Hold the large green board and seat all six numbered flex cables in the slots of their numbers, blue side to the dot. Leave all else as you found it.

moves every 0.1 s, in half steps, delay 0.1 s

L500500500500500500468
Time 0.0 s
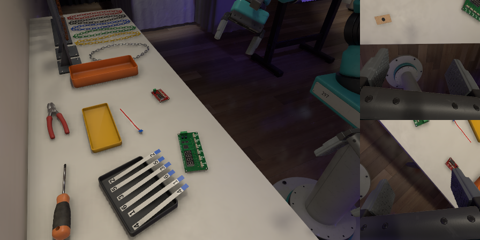C541 R539576417460584463409461512094 L569588311461590518470469590094

R496502497495516493500 L495500503508486499500
R491504494489540484500 L488502510520466500500
R487506492482564474500 L481504515531450498500
R483506491475582469500 L476504518539440497500
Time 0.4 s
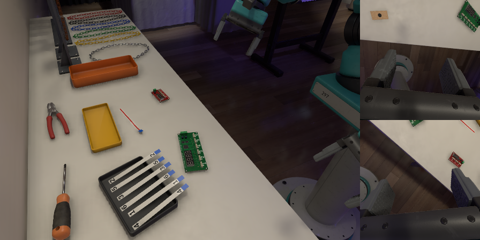C541 R537577416460585468412474540094 L566589313457588520451458577064

R482508489474590467500 L458506529539436509500
R482508489474592467500 L431510546532436526500
R486508489479580472500 L429512546521448530500
R489506492486560479500 L444508541516466525500
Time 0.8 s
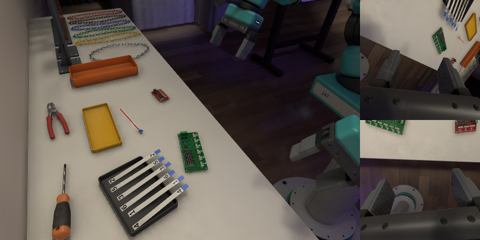C541 R534579414462590477453503588094 L554591321437576517433436537062

R491502494488546486500 L455502533514476521500
R493504495490542488500 L460502531514478521500
R491504494488546486500 L463504526515476519500
R487506492483566481500 L470504521529464509500
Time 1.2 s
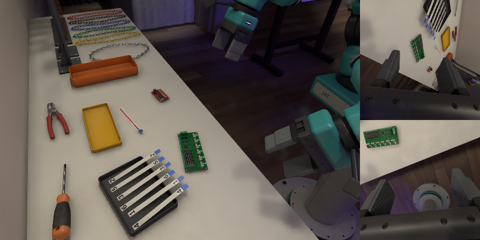C541 R532580413464591481483514598094 L546592327425565512437425519062

R486508489478586476500 L475502516542454502500
R486508487477594471500 L477504514549450501500
R484508489479596472500 L479506514549448499500
R484508487479598472500 L477504514549448499500
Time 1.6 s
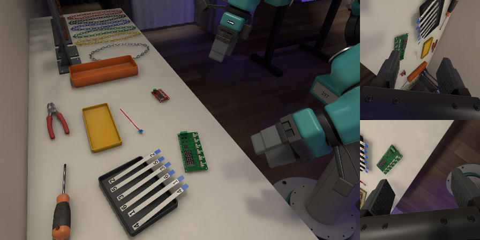C541 R529581411472595486547526584094 L541593330421561505440425473062

R486508487479598472500 L479504514549448501500
R486508487481596472500 L479504512549448501500
R486508487483596470500 L479506514550450503500
R486506485483596470500 L479506514548450503500
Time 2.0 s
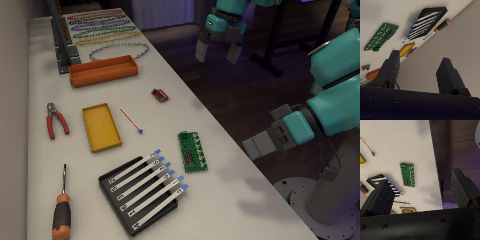C541 R526583408483598489595519525094 L536594333421561496460444428062

R484508485483596468500 L479504512548448503500
R486508485486596467500 L479504512548448505500
R486508485488596465500 L479506514550450505500
R486506485489594461500 L481506515550450507500
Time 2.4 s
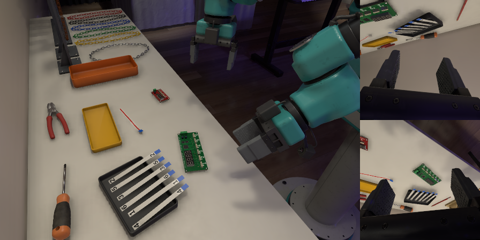C541 R523585404499599483584491446094 L531595337422562487500480402062

R484506485489594459500 L481506513548448507500
R485506483489594457500 L481504513548448507500
R487506483492590456500 L481506513548448507500
R487506483493590450500 L479506514548448507500
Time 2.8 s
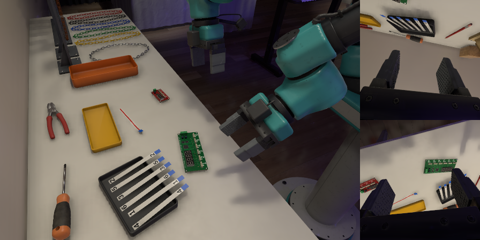C541 R519586401514595471523468408094 L527596340426564479539516409062

R485506481494588446500 L479506514548448507500
R485506481496586444500 L481506515547448509500
R485504481497584438500 L483506513547446509500
R485502483498578435500 L483506513545448508500
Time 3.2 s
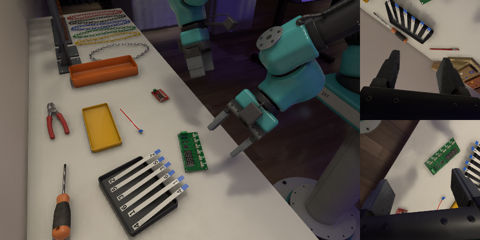C541 R517587397527586456457470415094 L523597343431568475565543438062

R483504483498574433500 L481508515545448508500
R483504481499572429500 L481506515545446508500
R483504481500568423500 L481506515545446508500
R483502481501562417500 L483506515545446508500
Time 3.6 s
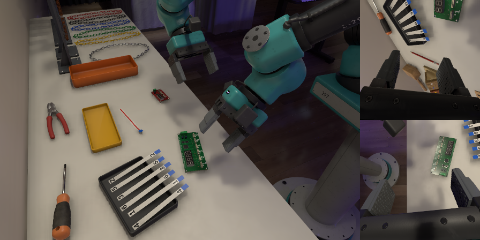C541 R513587393538568437412506454094 L519599346438573472578561487062

R483502483502556413500 L483506515545446508500
R481502480502552411500 L483508515546446506500
R481502480500544409500 L483510515544446506500
R481500482499536406500 L483508515544444506500
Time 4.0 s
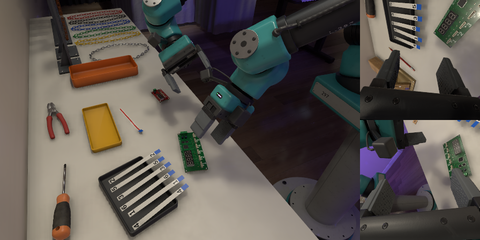C541 R509588388545537419429570493094 L515600350446580474567559545062

R481500484500528409500 L483510517544444504500
R482500485501520419500 L483512515542444502500
R486500487498512433500 L483514515542444502500
R489500492498508447500 L485516516542444502500
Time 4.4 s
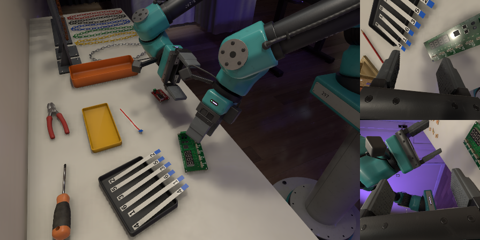C541 R505587385546509412482598501094 L511603353455587480537538585062

R491500494499504461500 L487516514541444499500
R495500495498502479500 L490518512539446497500
R498502498499500494500 L492520511535450496500
L495520507529458495500
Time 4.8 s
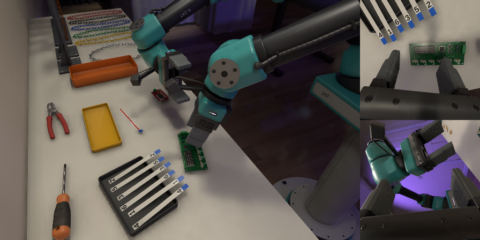C541 R504587384545500411500600500094 L509606356463592490498510599062

L497522506523468496500
L500526502511484498500
L500526500
L500518500500500500500
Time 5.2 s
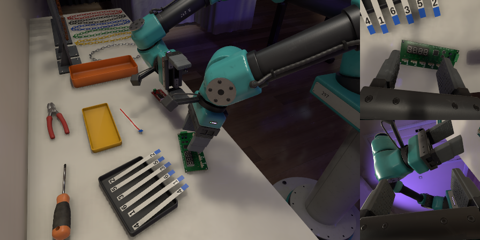C541 R504588384545500411500600500094 L508611357466594494483500599062

hold
hold
L500502500
L494518499
L489536496500502500500
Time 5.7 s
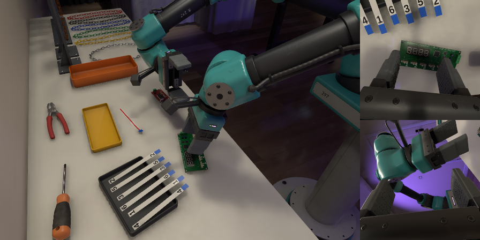C541 R504587384545500411500600500094 L508613357466594494483500599062

L489548496500504500500
L491552496
L494544499
L498530500
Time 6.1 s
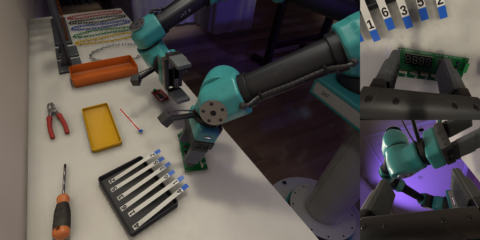C541 R504588384545500411500600500094 L506622356466594495485500599062

L500514500
hold
L500500500
hold
L500500500500500500460
